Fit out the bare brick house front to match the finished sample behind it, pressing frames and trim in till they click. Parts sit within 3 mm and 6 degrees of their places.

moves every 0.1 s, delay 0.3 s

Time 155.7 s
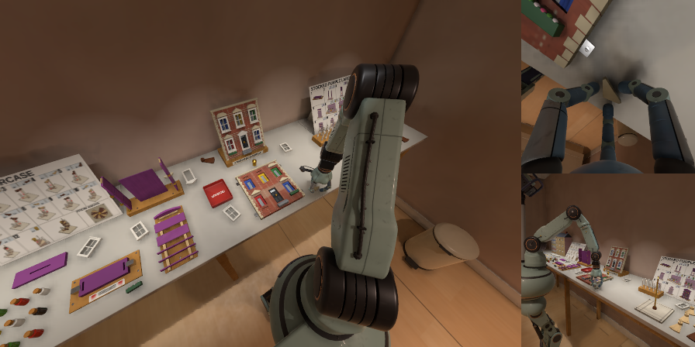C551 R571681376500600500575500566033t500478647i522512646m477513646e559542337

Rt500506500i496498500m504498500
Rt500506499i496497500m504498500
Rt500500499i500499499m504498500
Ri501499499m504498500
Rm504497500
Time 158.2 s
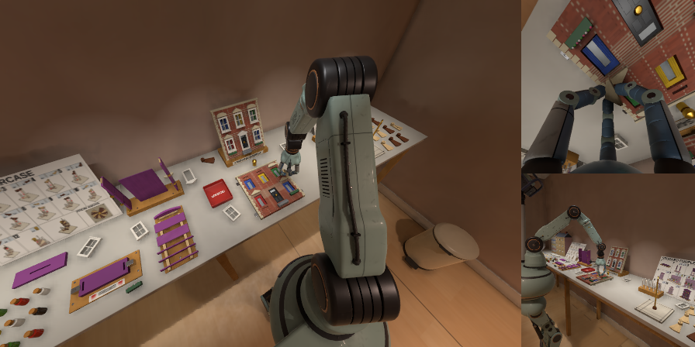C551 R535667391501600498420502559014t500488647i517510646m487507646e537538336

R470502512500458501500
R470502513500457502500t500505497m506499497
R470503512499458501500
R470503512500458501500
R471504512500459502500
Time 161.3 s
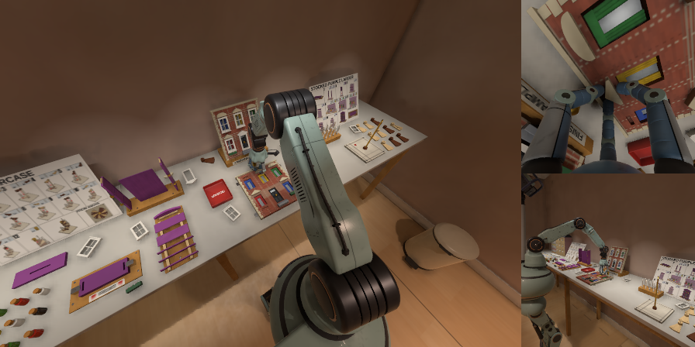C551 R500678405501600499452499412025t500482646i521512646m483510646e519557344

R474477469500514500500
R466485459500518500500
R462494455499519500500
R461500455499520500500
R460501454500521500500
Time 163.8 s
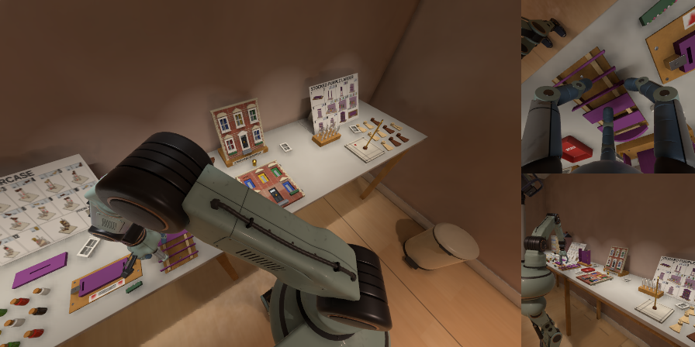C551 R407668296501600500419500559054t500465646i531518647m470518646e470546285

R478505474500512501500
R488507486500506501500
R496505495
hold
hold
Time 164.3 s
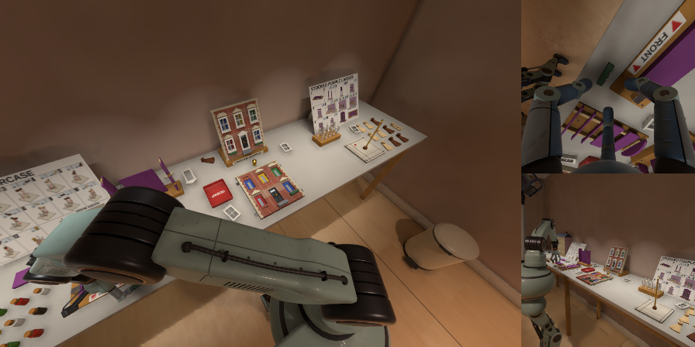C551 R389669275501600500443500582054t500465646i531518647m470518646e461558273

hold
R501506500t500504500i496498500m504498500
R503513500499500500500
R503519499t500504500i496497500m504498500
R503520499t500504500i496497500m504498500
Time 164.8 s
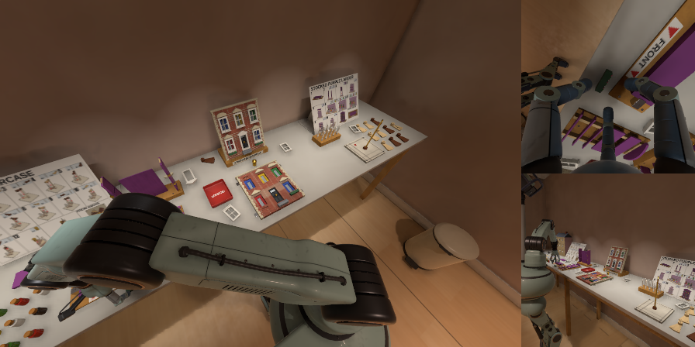C551 R388671273500600500444500583054t500465646i530518647m470518646e460559272

R501515499t500504500i496497500m503498500
R501509500t500504500i496498500m503498500
R500504500t500504500i495498500m503498500
Rt500504500i496498500m503498500
Rt500504500i496498500m503498500
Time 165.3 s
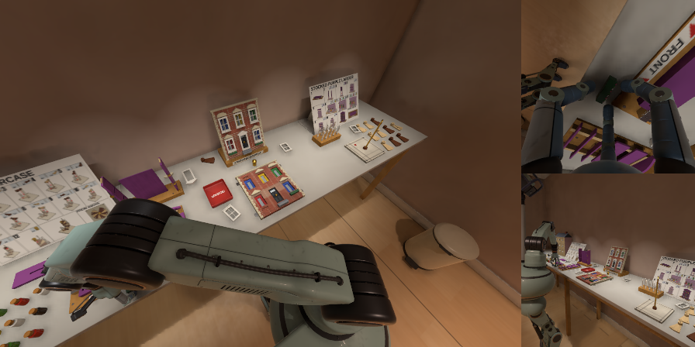C551 R390679273500600500444501583041t500471646i525514647m475515646e458563273

R500500500t500504500i496497500m503498500
Rt500504500i496497500m503498500
Rt500504500i496497500m504498500
Rt500504501i495498500m499501501
Rt500504501i495498500
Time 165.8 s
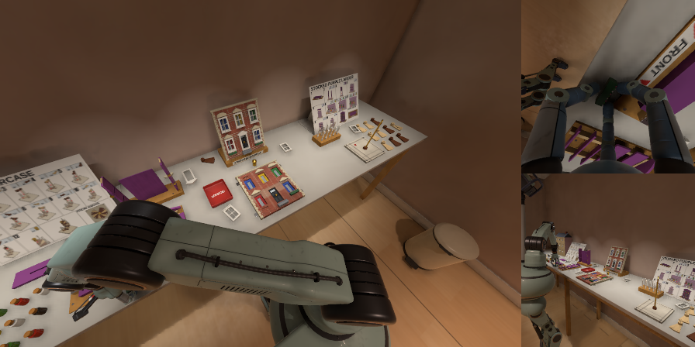C551 R390680273500600500444500583029t500478646i519511647m480512646e458564273

Rt500504500i495498500m497501500
Rt500501499i499499499m501499499
R500499500t500504498i495496497m506496498
R500493500t500506497i494495496m509495497
R502485502
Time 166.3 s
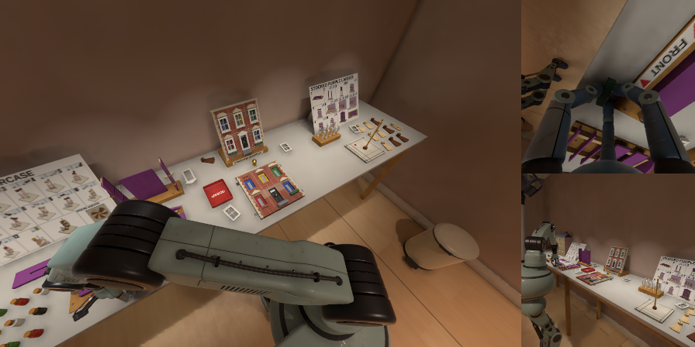C551 R390680273500600500444500583022t500483647i513509647m480512647e458564273

R513476509i495495497m504497499
R527473517500501500500i496494497m500498500
R539481526500502500500
R547492531500502500500
R550498533500502500500i498494499m499497500
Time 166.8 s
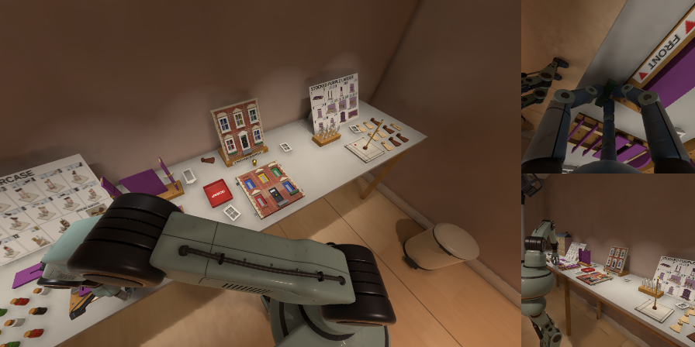C551 R392674275500600500444500583015t500483646i511508646m487509645e461558274

R551499533
R551500533500502499500i499493498
R551500533500502499500
R551500533501502500500
R551500533501502500500
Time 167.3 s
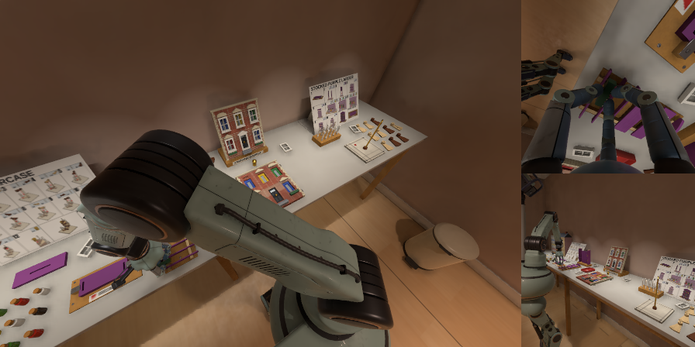C551 R417669291498600499447500585014t500483646i510507646m486509645e474540283

R551500532500502499500
R551500533500502499500m498497499
R550500533
R550500533501502500500
R550500533
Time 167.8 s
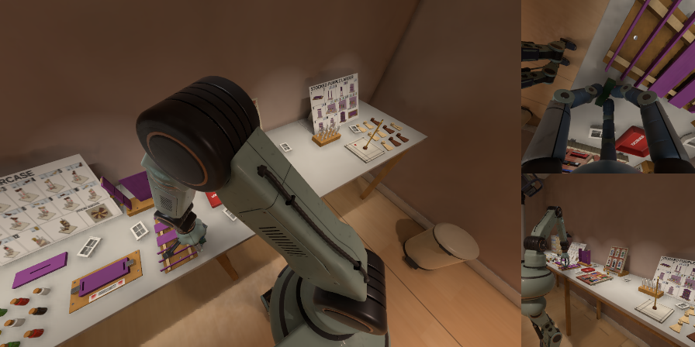C551 R446669309498600499450500587015t500483647i511507646m486509645e488531295

R551501533500502499500
R551500533500502499500
R550500533
R550500533501502500500
R550501533
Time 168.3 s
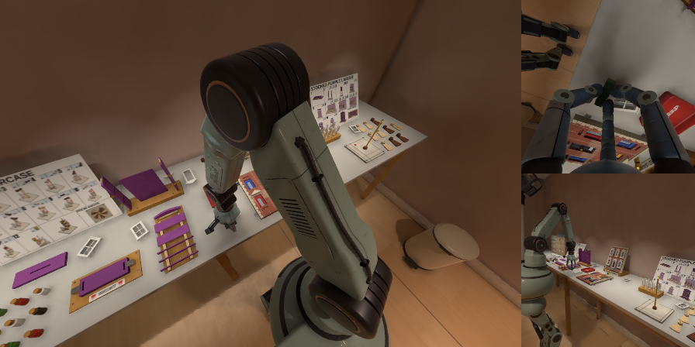C551 R474669327497600499453499588015t500483647i510507645m486508644e502527306

R547503531500502499500
R540505527
R524510516t500507497i499495499m498498501
R509514506
R501510502501500499500
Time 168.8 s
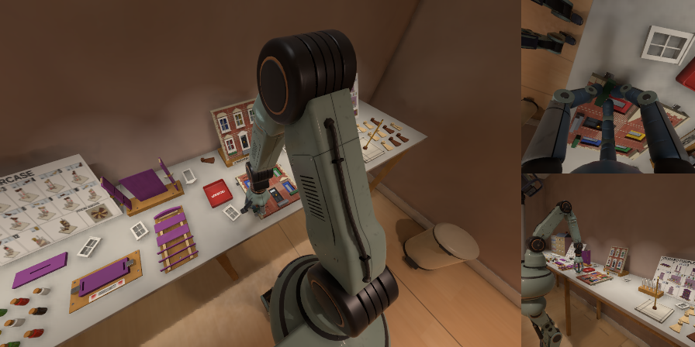C551 R501670344496600499456499590015t500483647i510507645m486508644e518526317

hold
hold
hold
R499502500499500498500
R497503501498499496500
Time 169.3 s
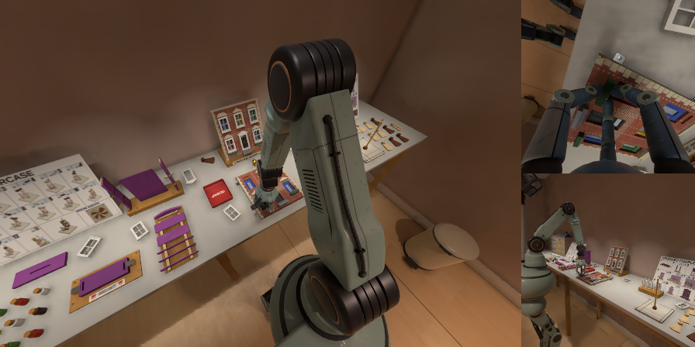C551 R508674349497600500456499590016t500483647i511507646m485509645e520529322

R496504502497498495500
R497505502496499494500
R499505501
R500504501
R500504500
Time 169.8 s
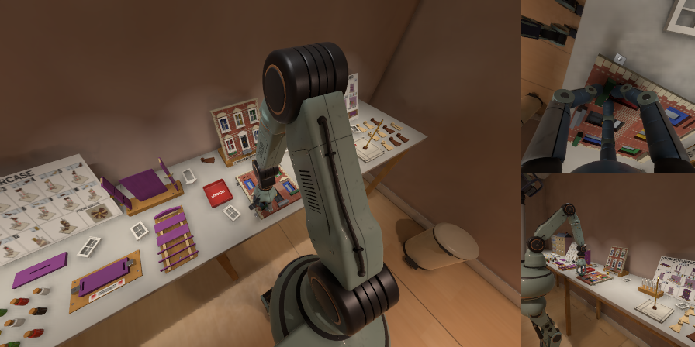C551 R507675349502600497455504589016t500483647i511507646m485509645e518531323

R500503500
R500502500
hold
hold
Rt500506498i499496499
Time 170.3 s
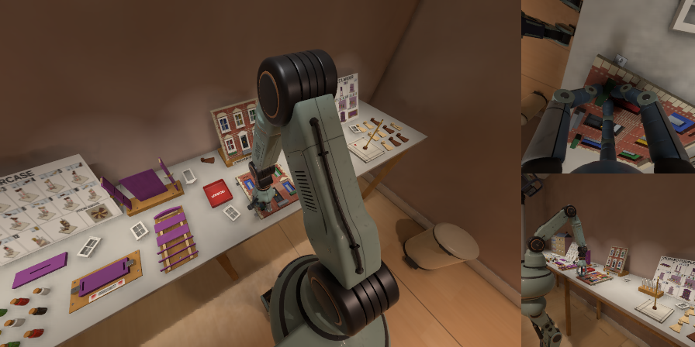C551 R507677349506600495455507589015t500483647i510507646m485508645e516533325

R500502500t500502499i500499500m500499500
R500501500t500499500i501501500m499501500
R500500500t500497500i503502500m497502500
R500498500t500495500i505502500m495503500
R499495500t500483500i520510501m484509501
R496488499t500474500i528515501m475514501
R490482498t500474500i528515501m476514501
R472484495501501500500i518510500m485509500
R453490493501503501500m493504500
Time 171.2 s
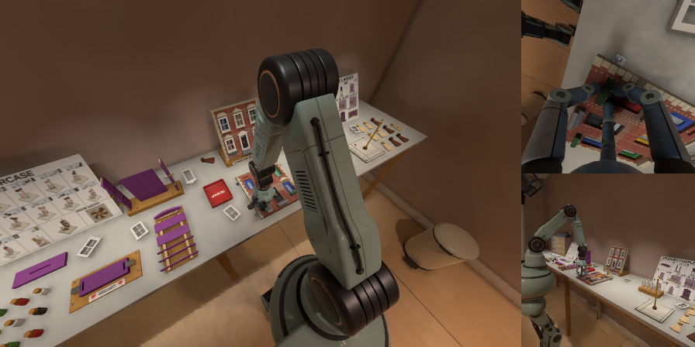C551 R506676349506600495455507589029t500475647i516510646m480512646e516533324

R442494491501504502500
R440495490502504502500
R439496490502504503500
R440496490501504503500
R443496491501503503500
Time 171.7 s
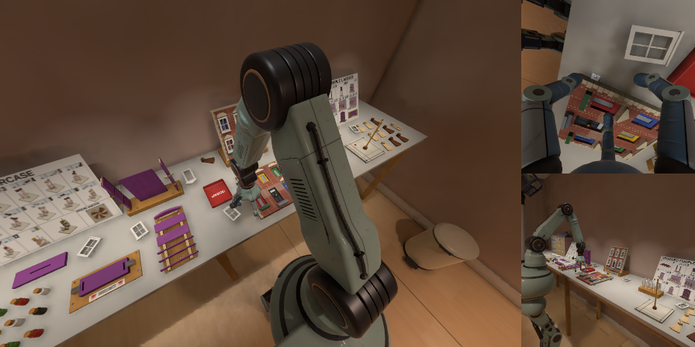C551 R488670347505600497458505591085t500450647i543525647m457525647e509530317

R447496492501503503500
R462500494501503502500
R478502497
R491502499
hold
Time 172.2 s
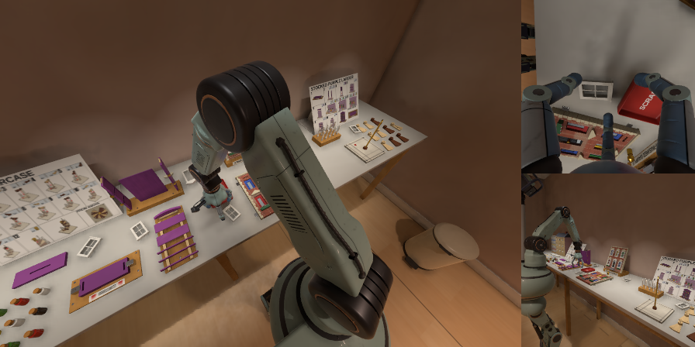C551 R456667342501600500465501594085t500449647i544525647m456525647e495534310

R500500500
hold
hold
B500502500
B500505500
B500509500
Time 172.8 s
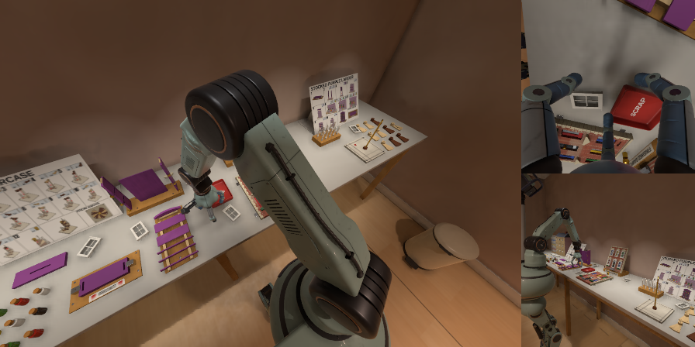C551 R450668341500600500466500594085t500449647i544525647m456525647e492536309

B500513501
B500516501
B500519500
B500522500
B500525501
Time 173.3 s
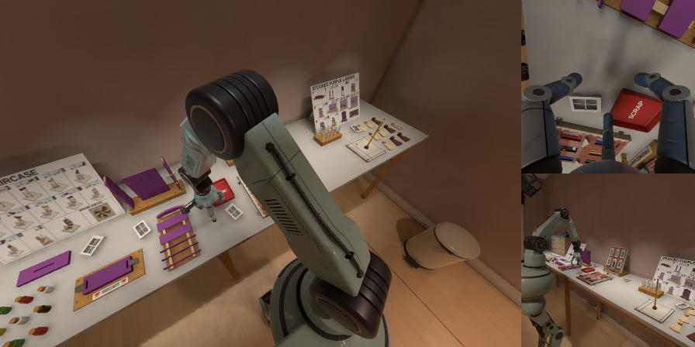C551 R450668341500600500466500594085t500449647i544525647m456525647e492536309

B499528501
B499530501
B500532501
B500534501
B500536501
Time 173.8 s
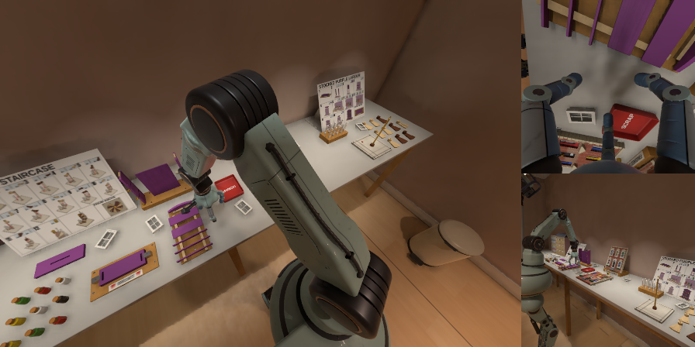C551 R450668341500600500466500594085t500449647i544525647m456525647e492536309

B499537501
B499538501
B499538501
B500538502
B500538502
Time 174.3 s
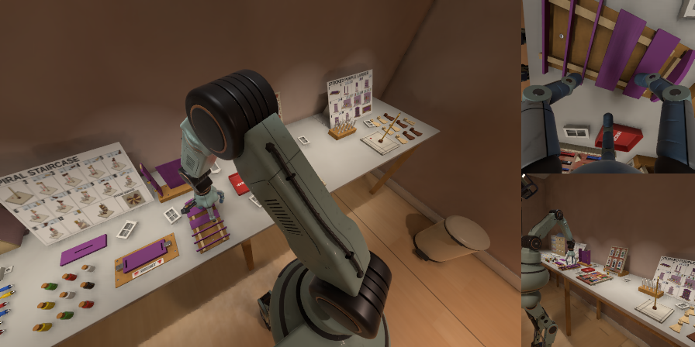C551 R450668341500600500466500594085t500449647i544525647m456525647e492536309

B500538501
B499536501
B499535501
B500533501
B500531501
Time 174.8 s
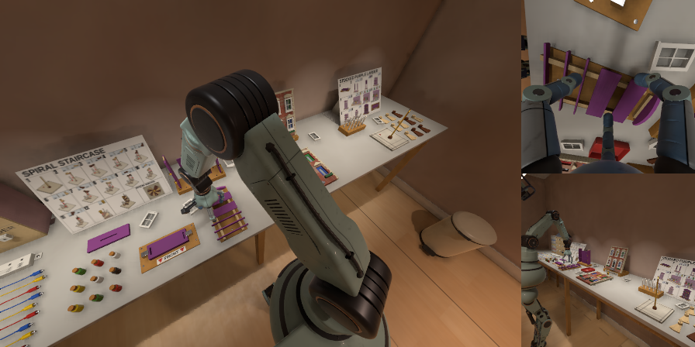C551 R450668341500600500466500594085t500449647i544525647m456525647e492536309

B500529501
B500527501
B500524500
B499521500
B499517501
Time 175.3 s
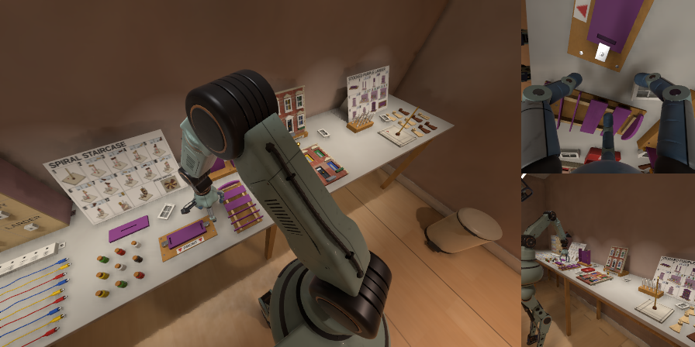C551 R450668341500600500466500594085t500449647i544525647m456525647e493536309

B500514501
B500511500
B500508500
hold
B502503500
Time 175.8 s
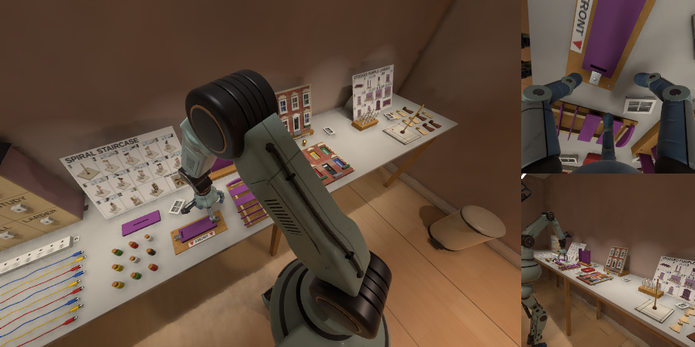C551 R450668341500600500466500594085t500449647i544525647m456525647e492536310

B507507500
B514514500
B521521500
B526527500
B529531500
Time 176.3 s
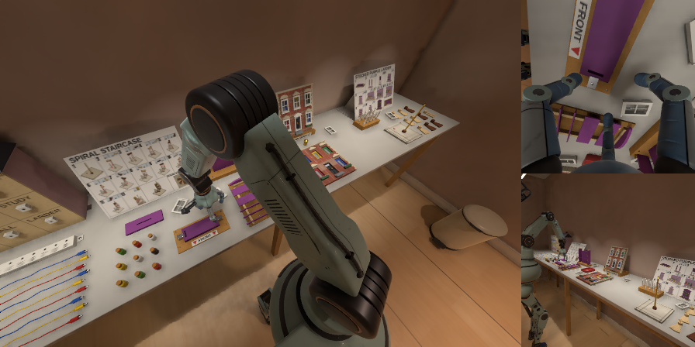C551 R449668341500600500466500594085t500449647i544525647m456525647e491536310

B531533500
B531532500
B529530500
B525527500
B520522500
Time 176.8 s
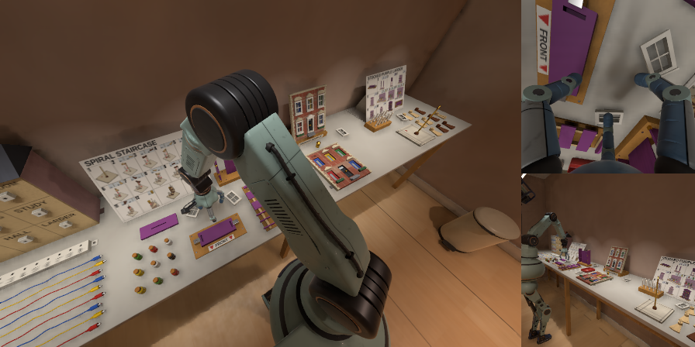C551 R450668341500600500466500594085t500449647i544525647m456525647e492536310

B515516500
B509509500
hold
hold
hold
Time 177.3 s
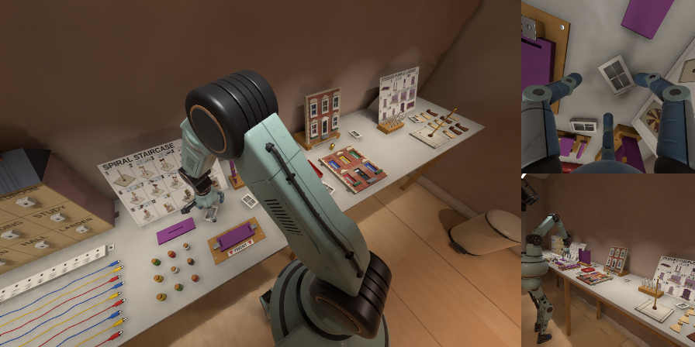C551 R450668341500600500466500594085t500449647i544525647m456525647e493536310

hold
hold
hold
hold
R501509500
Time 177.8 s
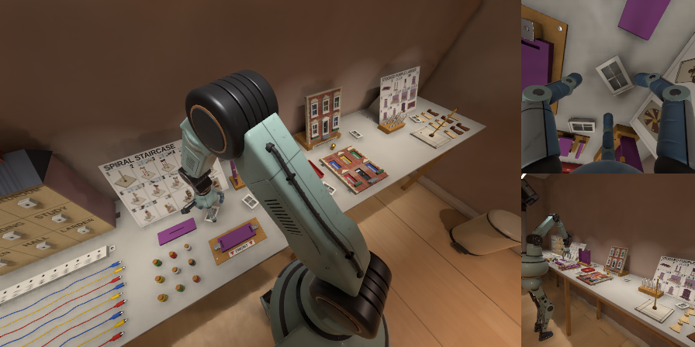C551 R450668341500600500466500594085t500449647i544525647m456525647e492536310

R501519501
R501525501
R501527501
R500522500
R500513500
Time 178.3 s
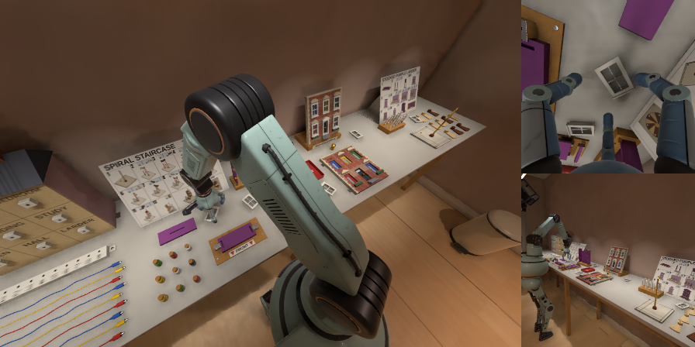C551 R450672341500600500466500594085t500449647i544525647m456525647e491538311

R500505500
R501502499
hold
R500500500
Rt500511500i494496500m509494500
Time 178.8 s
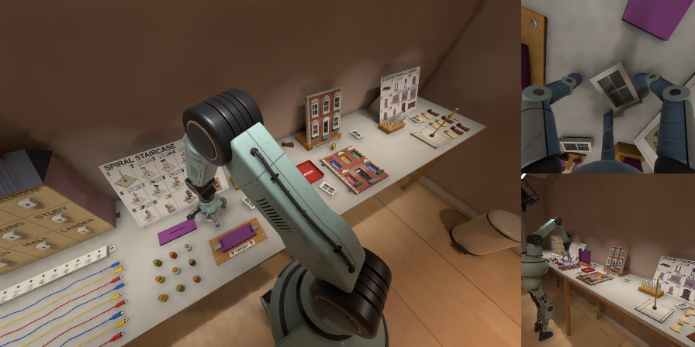C551 R451681341500600500466500594085t500449647i544525647m456525647e487544314

Rt500519500m515491500
Rm515492500
hold
Rt500504499i498499499
Rt500504499i496498500m502499500
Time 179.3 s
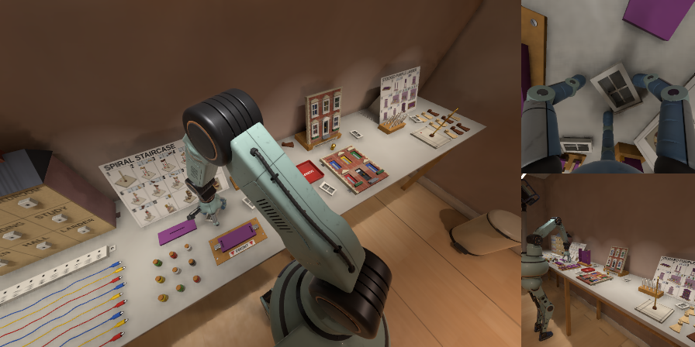C551 R451682341500600500466500594071t500459647i540523647m463521647e487544314

Rt500504498i494497499m503498499
Rt500504498i493496499
Ri492494498m504497498
Rt500502499i491493498m504498498
Rt500501501i491492499m505499499
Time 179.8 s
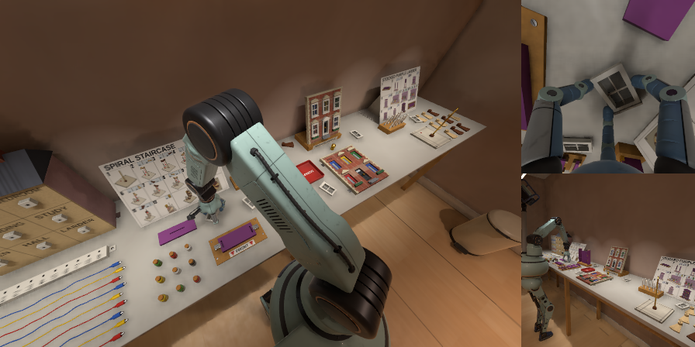C551 R451682341500600500466500594057t500468647i539523647m471516647e487544314

hold
hold
R500491500
R502481500
R514471503500505500500
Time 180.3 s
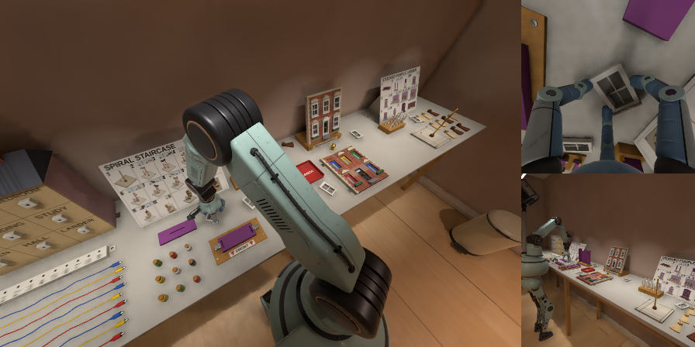C551 R451682341500600500466500594055t500467647i538521647m473514646e487544314

R527465508500512500500
R543472513499518500500
R554484516499523499500
R560494518500525499500
R561499518500526499500
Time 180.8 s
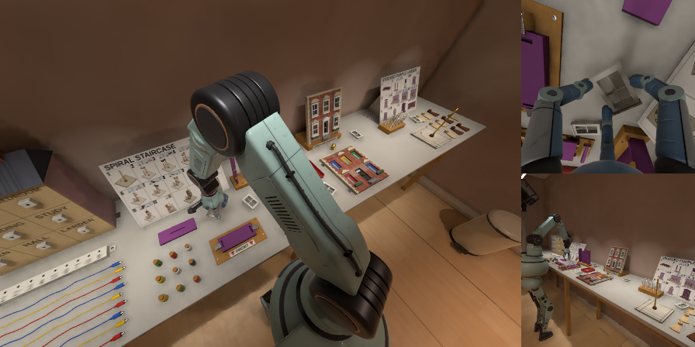C551 R457670343500600501474499597055t500467647i538521647m473514646e495535312

R561501518500526499500
R561502518500526499500
R561503518500526499500
R560503518500525499500
R560503518501525499500
